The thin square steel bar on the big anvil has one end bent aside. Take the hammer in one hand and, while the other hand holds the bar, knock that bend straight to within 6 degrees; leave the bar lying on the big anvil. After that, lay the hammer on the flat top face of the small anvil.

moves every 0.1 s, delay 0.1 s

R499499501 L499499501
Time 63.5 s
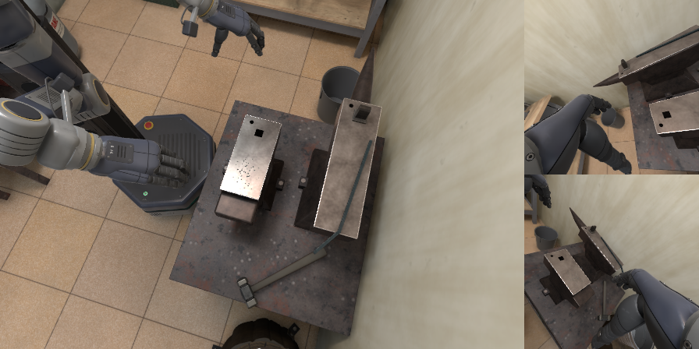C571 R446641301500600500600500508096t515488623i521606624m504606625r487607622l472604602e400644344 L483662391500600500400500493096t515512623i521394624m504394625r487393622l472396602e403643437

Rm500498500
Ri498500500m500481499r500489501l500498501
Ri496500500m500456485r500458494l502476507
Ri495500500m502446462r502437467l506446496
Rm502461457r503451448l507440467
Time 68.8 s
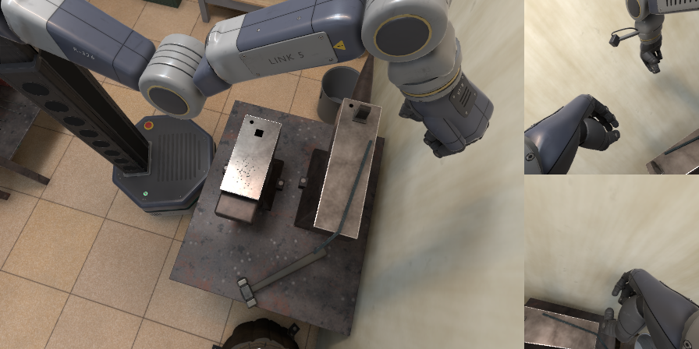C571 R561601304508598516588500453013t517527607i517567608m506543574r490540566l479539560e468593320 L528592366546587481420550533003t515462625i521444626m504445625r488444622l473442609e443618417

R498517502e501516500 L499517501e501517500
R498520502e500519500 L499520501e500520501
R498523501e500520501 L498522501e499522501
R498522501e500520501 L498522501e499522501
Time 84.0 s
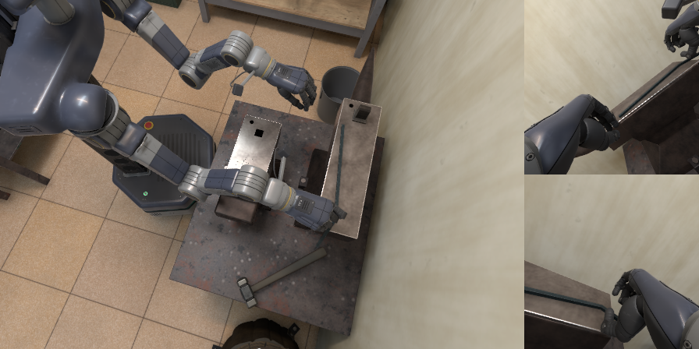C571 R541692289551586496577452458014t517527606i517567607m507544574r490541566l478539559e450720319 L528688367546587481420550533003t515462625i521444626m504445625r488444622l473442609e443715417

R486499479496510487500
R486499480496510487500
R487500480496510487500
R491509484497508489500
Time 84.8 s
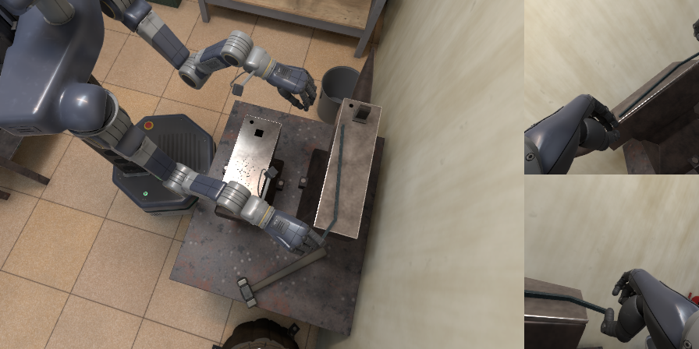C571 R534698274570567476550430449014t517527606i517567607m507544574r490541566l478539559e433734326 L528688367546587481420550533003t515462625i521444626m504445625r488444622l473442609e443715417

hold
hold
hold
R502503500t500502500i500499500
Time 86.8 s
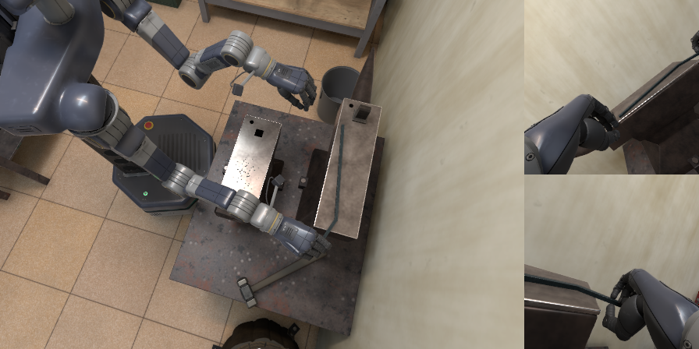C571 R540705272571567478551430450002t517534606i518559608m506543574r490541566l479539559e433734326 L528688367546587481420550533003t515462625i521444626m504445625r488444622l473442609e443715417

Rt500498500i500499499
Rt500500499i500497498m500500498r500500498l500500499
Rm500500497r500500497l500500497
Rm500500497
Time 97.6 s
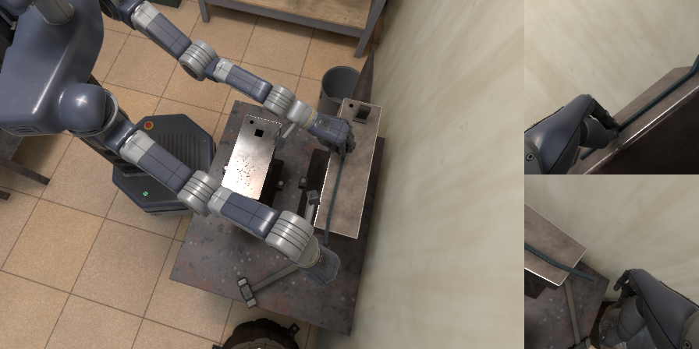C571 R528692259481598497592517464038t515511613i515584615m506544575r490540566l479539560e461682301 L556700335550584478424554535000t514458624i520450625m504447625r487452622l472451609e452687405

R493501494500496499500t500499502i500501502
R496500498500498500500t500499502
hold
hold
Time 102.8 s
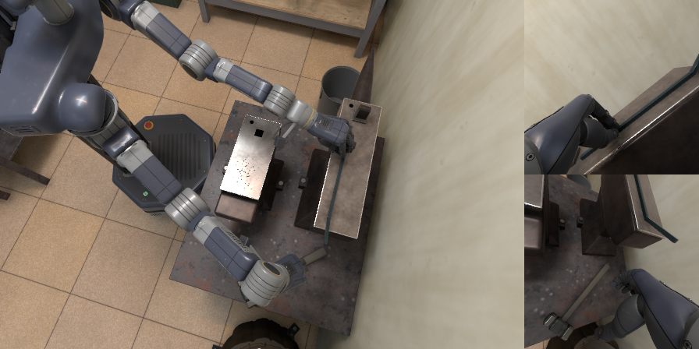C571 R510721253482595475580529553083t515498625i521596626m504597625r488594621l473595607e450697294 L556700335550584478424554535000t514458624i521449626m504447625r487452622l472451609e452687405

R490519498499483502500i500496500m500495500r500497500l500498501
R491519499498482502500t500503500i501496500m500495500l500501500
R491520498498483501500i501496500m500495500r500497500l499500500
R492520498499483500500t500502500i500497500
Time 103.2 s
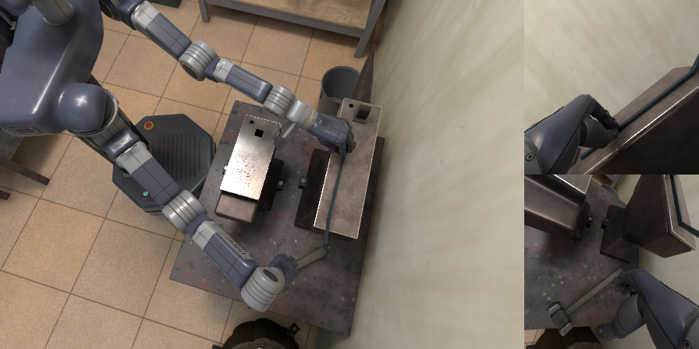C571 R506730252487594469562532572073t515502625i521591626m504590625r488591621l473591609e447699293 L556700335550584478424554535000t514458624i521449626m504447625r487452622l472451609e452687405

R493520498499482500500t500502500i500496500m500497500r500496500l500498500
R493520498499482500500
R494520498498483499500t500502500i500496500m500496500r500497500l500499499 Li500504498
R494520498498483499500t500502500m500497500
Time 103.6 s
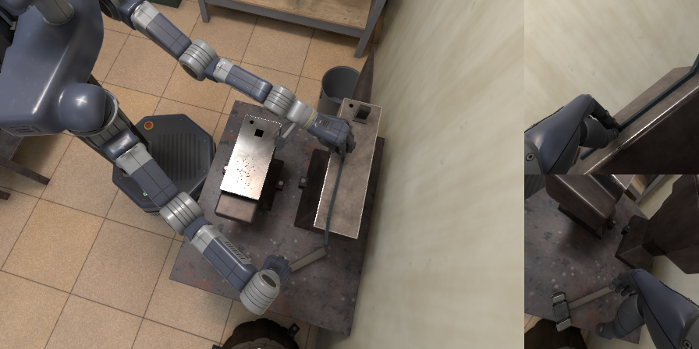C571 R504739250497594465540533585067t515504625i521586626m504587625r488587621l473585610e445702292 L556700335550584478424554535000t514458624i521449626m504447625r487452622l472451609e452687405

R494519498498482499500t500502500i500497500m500496500r500497500l499501499
R495519497499482499500t500502500m500498500l499502499
R495519497499483499500t500503500i500497500m500497500r500496500l499507498
R494519497498483499500l499508498
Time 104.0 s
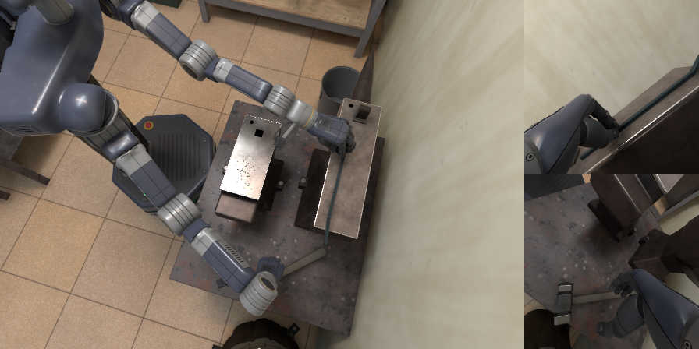C571 R502748249508593464516535592061t515507625i521583626m504583625r488584621l473582611e443704292 L556700335550584478424554535000t514458624i521450625m504447625r487452622l472451609e452687405

R494520498498482499500t500503500i500497500m500497500r500497500
R494520498499482499500t500503500
R495519497498483499500i500497500m500497500r500497500
R495517497498485499500t500503500
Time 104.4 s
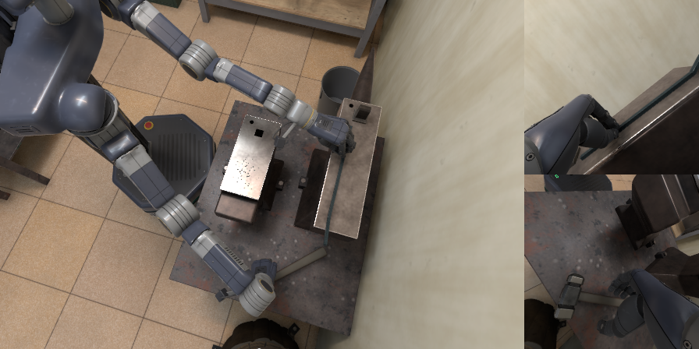C571 R500757247519592465492537592055t515510625i521580626m504580625r488580621l472590609e441706291 L556700335550584478424554535000t514458624i521450625m504447625r487452622l472451609e452687405

R496515498499487499500t500503500i500498500m500498500
R497510499499490499500t500504500
R498505500499494499500t500504500
R499502500i500498500m500499500
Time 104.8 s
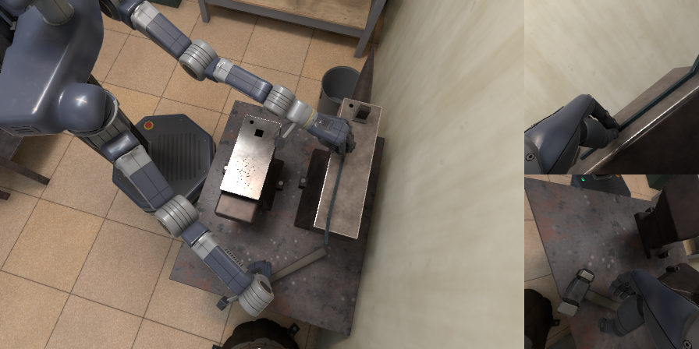C571 R499763246527591467476539589049t515514625i521578626m504577625r488578621l472590609e441706291 L556700335550584478424554535000t514458624i521450625m504447625r487452622l472451609e452687405

Rt500503499i500497499
Rt500501500i500500499l500492500
Ri500501500
R500500501r500499500
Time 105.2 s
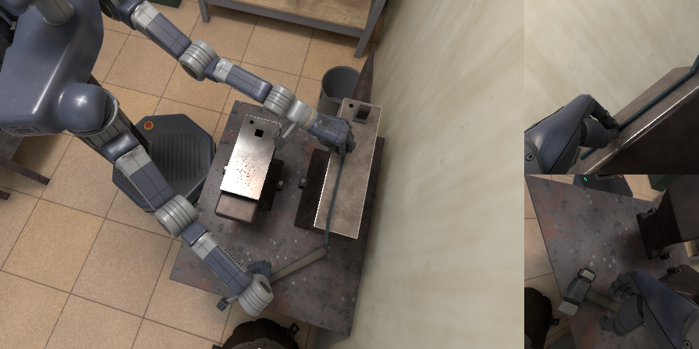C571 R499763246527590467475539588045t515517625i521576625m504577625r488578621l473584610e440707291 L556700335550584478424554535000t514458624i521450625m504447625r487452622l472451609e452687405

R499504501l500497500
R498508500500499500500t500501499r500498500l500496500
R496513499t500506499i500497500m500498500
R496517499t500502500r499498500l500497500
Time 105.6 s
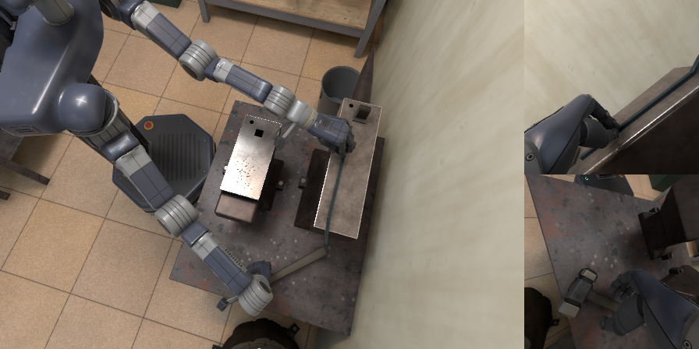C571 R498766246528590468474539588044t515517624i521577625m504577625r488577621l472579609e440707291 L556700335550584478424554535000t514458624i521450625m504447625r487452622l472451609e452687405

R498519499500500499500t500506500i500497500
R499517500t500499500i500499500r500498500l500498500
R500513501t500499500m500499500
R500509501
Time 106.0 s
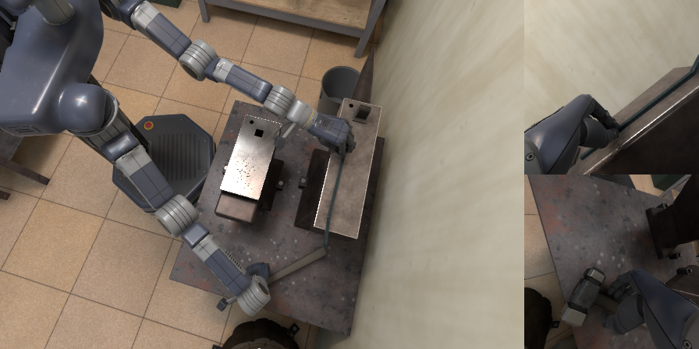C571 R497774246528590468475539588038t515521624i521573625m504575625r487575621l472576609e440707292 L556700335550584478424554535000t514458624i521450625m504447625r487452622l472451609e452687405

hold
R499501500
Rt500504500i500497500m500496500r500496500l500495500
Rt500512500i500489500m500488500r500488500l500488500
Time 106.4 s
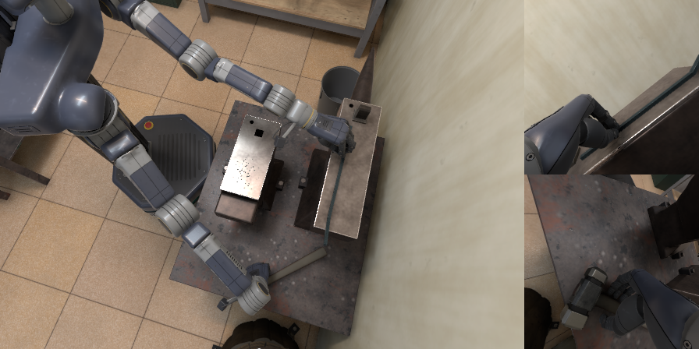C571 R498776246528590468475539588038t515520624i521572625m504574625r488574621l472576609e441706292 L556700335550584478424554535000t514458624i521450625m504447625r487452622l472451609e452687405

Ri500489500m500488500r500488500l500488500
Rt500511500i500489500m500494500r500501500l501489500
R500499500499500500500t500506498i500501499m500499498r500497499l501498500
Rt501516495i500497498m500497498r500496499
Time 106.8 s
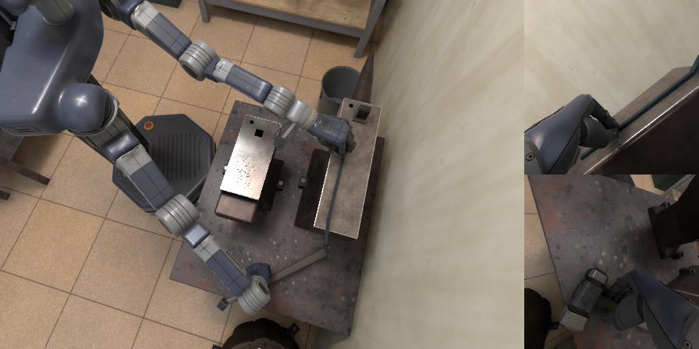C571 R498776246528590468474539588024t515526626i521563626m504566627r487569622l472561609e441706292 L556700335550584478424554535000t514458624i521450625m504447625r487452622l472451609e452687405

Rt502524491i499491496m500494497r500496499l500502500
Rt502525491i499490497m500493497r501495499
Rt503526491i500488496m500491497l500498500
hold
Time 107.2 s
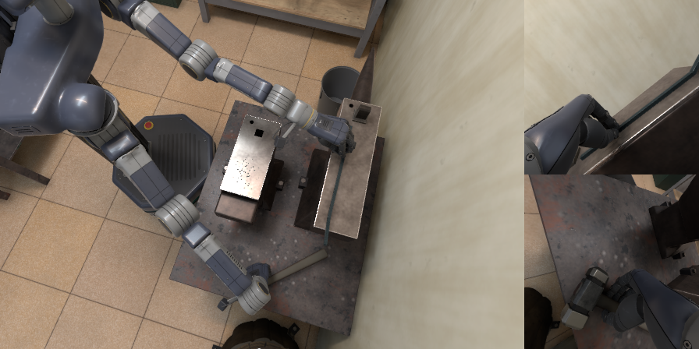C571 R498776245528590467474540588022t515528624i520564625m504567625r487568622l473563609e441706292 L556700335550584478424554535000t514458624i521450625m504447625r487452622l472451609e452687405

hold
hold
hold
hold
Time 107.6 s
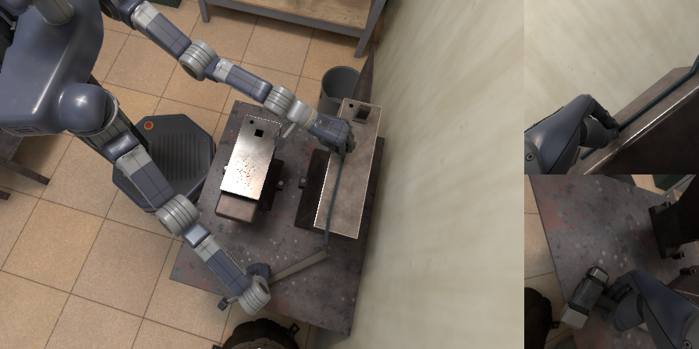C571 R498776246528590468474540588022t516528624i522563625m504567625r488568622l473561609e441706292 L556700335550584478424554535000t514458624i521450625m504447625r487452622l472451609e452687405

R499499501500502500500
R499499503501504501500
R497499505501508501500
R496499507502511502500
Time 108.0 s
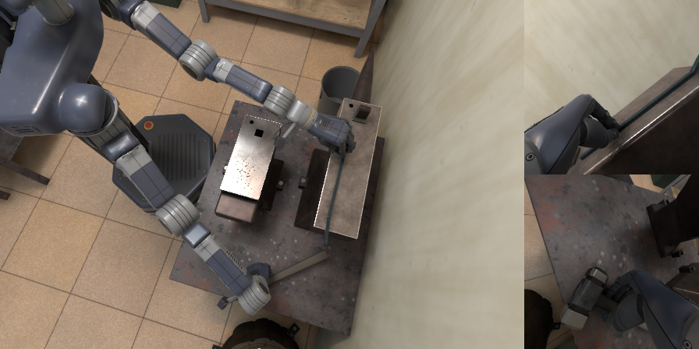C571 R498776246526591467477539589022t515528624i522563625m504566625r488568622l473561609e441706292 L556700335550584478424554535000t514458624i521450625m504447625r487452622l472451609e452687405

R496499508503513502500
R495499509503514502500i499492497r500495498
R495499510502514502500t507529490i499493498
R494499510503515503500t509529490i499495499m500493498
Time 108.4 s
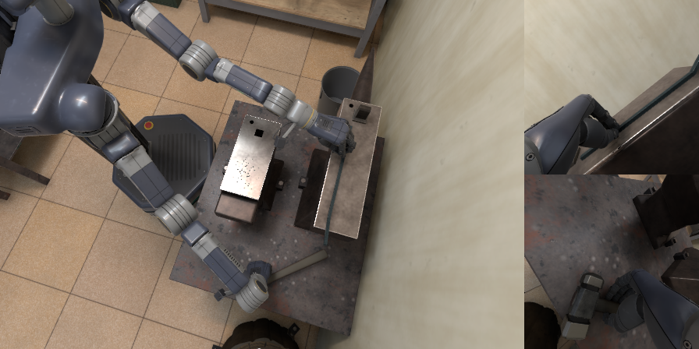C571 R496776248518592465494536593022t510525625i521559623m504565625r488569622l473561609e439710293 L556700335550584478424554535000t514458624i521450625m504447625r487452622l472451609e452687405

R493500510503515503500t511529490i499497499r500495499
R491501510503515502500t513530490i500499500m500494498
R489502510504515502500t515529491i500501501r500494498
R488506509505515503500t508521494i500498499r500496499
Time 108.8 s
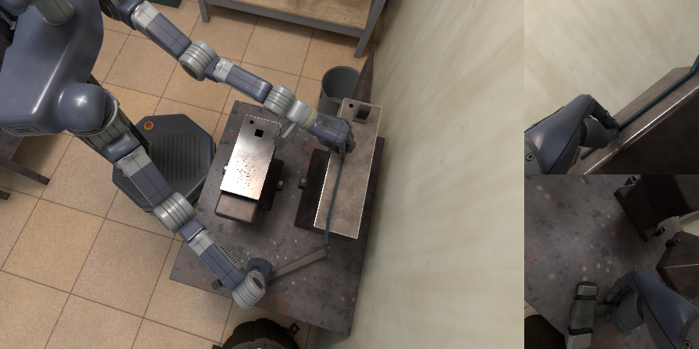C571 R494774251509593465513534593015t508529623i520556623m504563625r488570622l473561609e437714295 L556700335550584478424554535000t514458624i521450625m504446625r487452622l472451609e452687405

R487508509505515503500t507515496i500499499m500498499
R486510509505514502500t505507499i500499500m500499500l500498500
R489501504503514501500t501500501i500499500m500499500
R488499504503514501500t500490505i501504503m500500502r500498501
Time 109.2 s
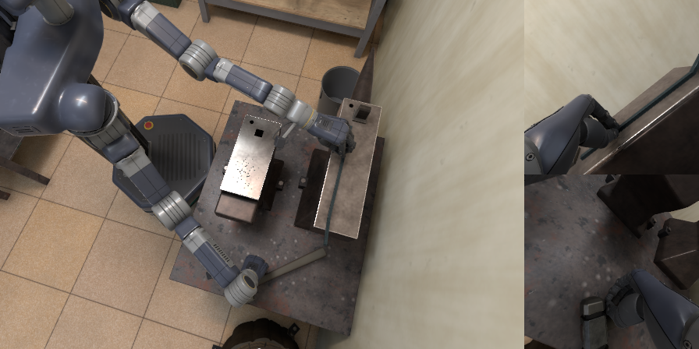C571 R488776254499595470532529590000t515544620i520556623m504559624r488566621l473560609e433720298 L556700335550584478424554535000t514458624i521450625m504447625r487452622l472451609e452687405

R487499504503514501500t500492504i501501502m500498501r500496501
R485500504503514501500t502492503i500503501m500502501r500494500
R484501504503514501500t505505499i499495498m500497499r500493500 L499511503
R486502503502510501500t507513495i499491496m500495498
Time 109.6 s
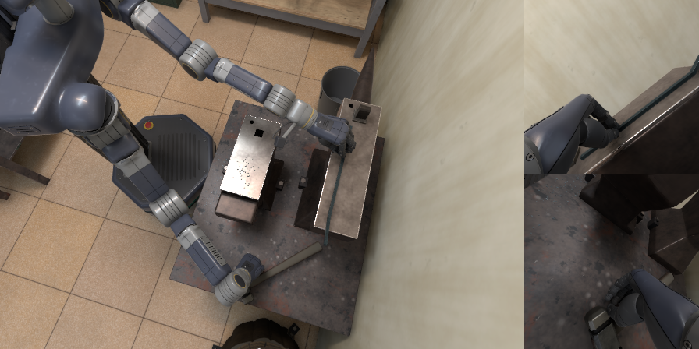C571 R484775256492596475550526583002t510542622i521559625m504559625r488561622l473559609e429724301 L556700335550584478424554535000t514458624i521450625m504447625r487452622l472451609e452687405

R492502501501505501500t507512496i500491497
R498500500t504506498i500494498
Rt502497501i500499500m501500500
Rt501488504i500504501m500502501 L500500501500500500500
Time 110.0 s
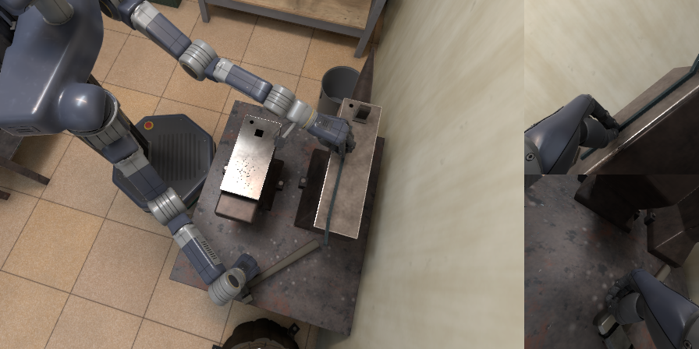C571 R481776256489597477555525580000t514548620i521555624m504556624r488557622l473559609e427726302 L556700335550584478424554535000t514458624i521450625m504447625r487452622l472451609e452687405

R500500500t501492503i500502501m500501501
Rt501495502 L499500501t502492498
Ri500499500 Lm500502500
R498499500
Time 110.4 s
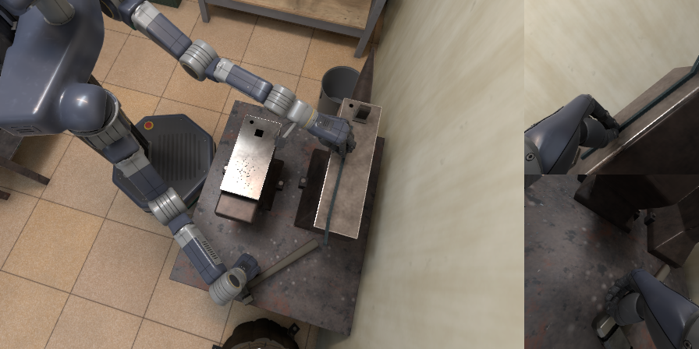C571 R481776257489597477555525580000t515544622i521558625m504557625r488557622l473559609e427726303 L556700335550584478424555535000t514458624i521450625m504448625r488454621l472451609e452687405

Rt500492502i500499500
R499497501t500489503i500501500m500501500r500502500l500502500
R500492500t500488503
R500485500t499485502i500505500m500505500r500505500l500505500
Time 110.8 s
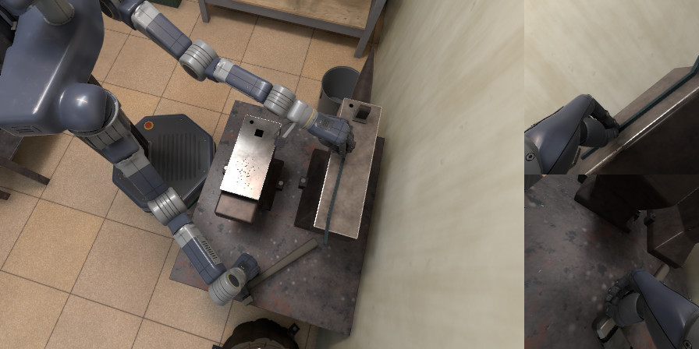C571 R481775257489597477555525580003t516540623i521558625m504558625r488558622l473560609e427726303 L556700335550584478424555535000t514458624i521450625m504448625r488454621l472451609e452687405

R501477499499498499500t498486502m500504500
R502475498499494499500t497485501i500505500m500505500r500504500l500504500
R504485497499488498500
R506496497499484498500t500500499i500503500m500503500r500503500l500503500
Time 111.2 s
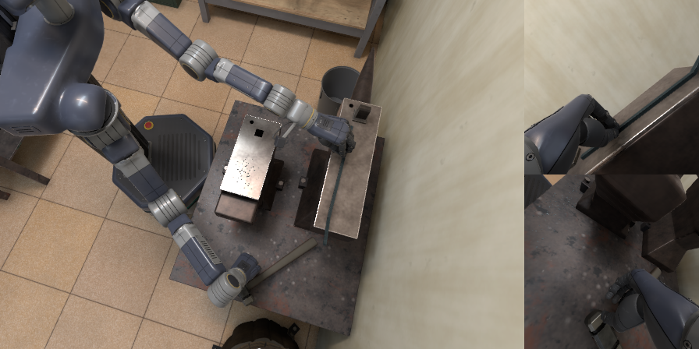C571 R482767256492597475550525583024t515524625i521563625m504563625r488563622l472565609e428725301 L556700335550584478424555535000t514458624i521450625m504448625r488454621l472451609e452687405

R507500497498483498500t501505499
R507500497498482497500t501503499i500503500m500503500r500504500l500503500
R506500496498482497500t500501500
R506501496498483497500t500498500i500503500m500504500r500503500l500504500
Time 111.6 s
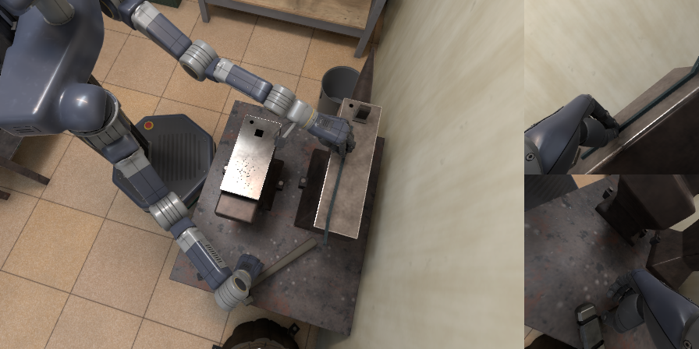C571 R486767254503596472527526593025t515526624i521566625m504566625r488567622l472569609e430721298 L556700335550584478424555535000t514458624i521450625m504448625r488454621l472451609e452687405

R506501497498482497500l500503500
R506500497498482497500t500497500i500503500m500503500r500503500l500504500
R506500496498483497500l500502500
R507501496498483497500t500497500i500504500m500503500r500504500l500503500
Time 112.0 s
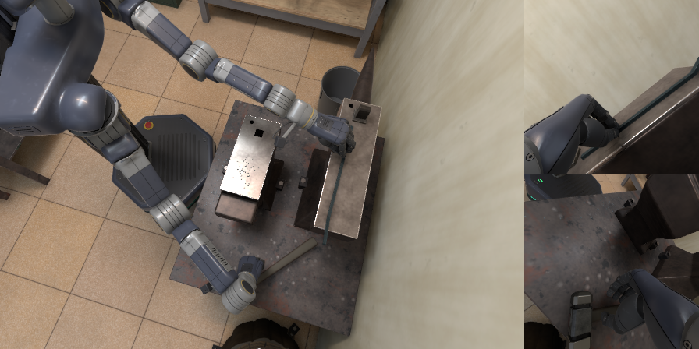C571 R489767252515595472502528596031t515524624i521569625m504570625r488570622l472573609e433717295 L556700335550584478424555535000t514458624i521450625m504448625r488454621l472451609e452687405

R507501496497482498500
R506500496497482498500t500496500i500503500m500503500r500503500l500503500
R506500496498483497500
R505502497499485497500
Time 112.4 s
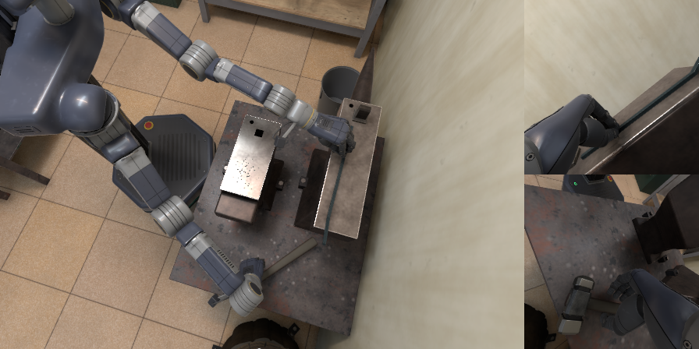C571 R493768250526593474477532592038t515520624i521573625m504573625r488574622l472576609e436712292 L556700335550584478424555535000t514458624i521450625m504448625r488454621l472451609e452687405

R504506498499489498500
R502510499499493499500t500502500r500499500
R501514499499496500500t501507500i500498500m500498500l500499500
R500515500t500501500i500500501m501500500
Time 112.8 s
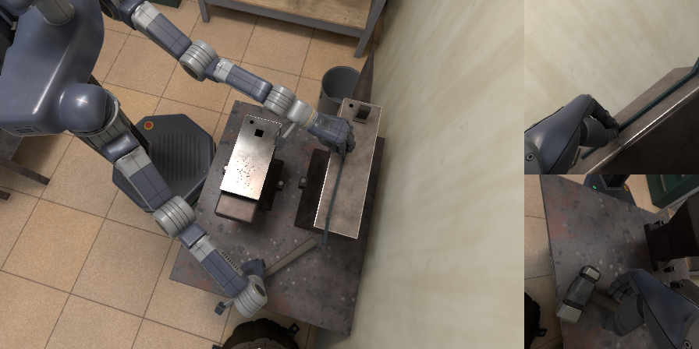C571 R495772249532592477464534587038t515520624i521574625m504574625r488574622l472576609e438708291 L556700335550584478424555535000t514458624i521450625m504448625r488454621l472451609e452687405

R499513501t500506499i500497500m500498500
R498510501t500498500i500499500m500499500
Ri500501500
R499504501t500499501i500501501m500498500r500497500l500498500
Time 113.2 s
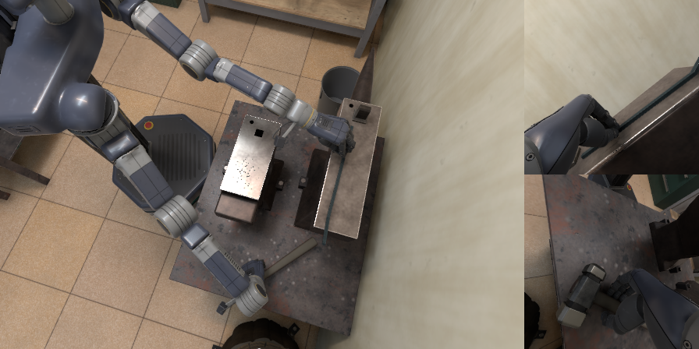C571 R495776249532592477464534587032t515524624i521569624m504572625r488574622l472576609e440706291 L556700335550584478424555535000t514458624i521450625m504448625r488454621l472451609e452687405

Rt500509500i500492501m500490500r500488500l500489500
Rt500511500i500492501m500488500r500487500l500488500
Rt500511500i501494501m500494500r500500499l501488500
R499502499499500499500t501510497i500500499m500500498r500495498l501498500
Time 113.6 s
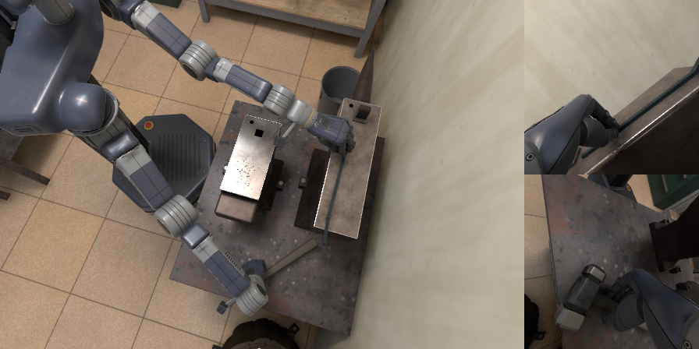C571 R495777249531592478463533587024t515525625i521562625m504565626r487567623l472565609e440706291 L556700335550584478424555535000t514458624i521450625m504448625r488454621l472451609e452687405

Rt502522492i500496497m500498497
Rt503531487i499489495m500493496r500495499l500502500
L499501501
Rt503530488i500487496m501492498l500499500
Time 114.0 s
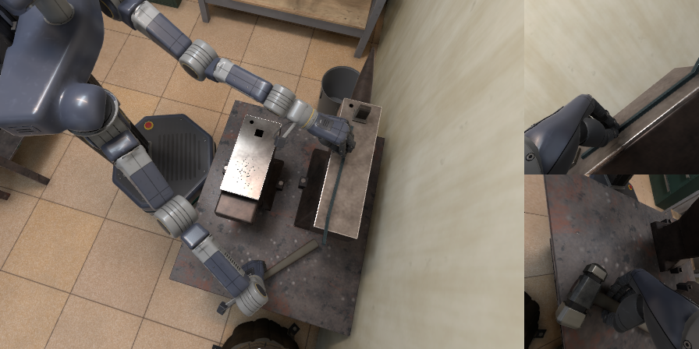C571 R495777249532592477463534586021t515528624i520562624m504566624r487568622l473564609e440707291 L556700335550584478424555535000t514458624i521450625m504448625r488454621l472451609e452687405

hold
Rl500499500
Rm500492497
hold
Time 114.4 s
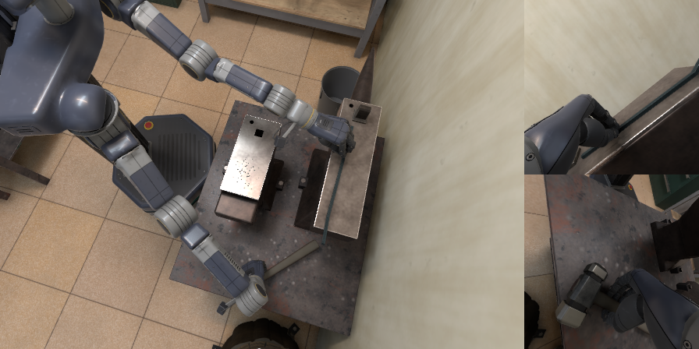C571 R495777249532592477463534586021t515528624i521562624m505566625r487568622l473563609e440707291 L556700335550584478424555535000t514458624i521450625m504448625r488454621l472451609e452687405

hold
R498502501500503501500
R498502500500505501500
R498502500500507501500
